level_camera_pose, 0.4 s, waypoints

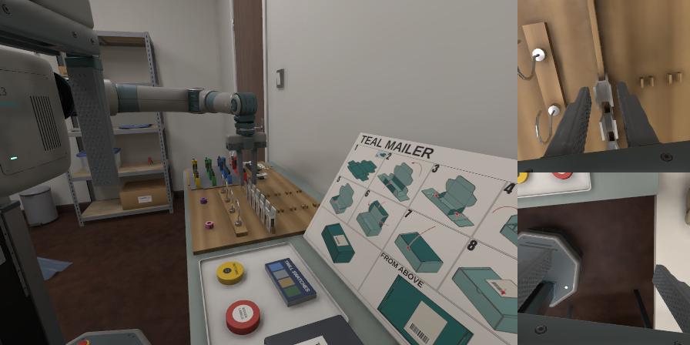R -166 76 187, 0 100 0, 6 0 -100, 128. L -45 276 811, 0 100 0, 96 0 29, 33. Base. Camera 352, -1 29 96, 100 3 0
R458519297500600500506500400128 L489569453500600500596500529033 B500500500

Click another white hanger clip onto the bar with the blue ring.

L489571453500600500596500529033
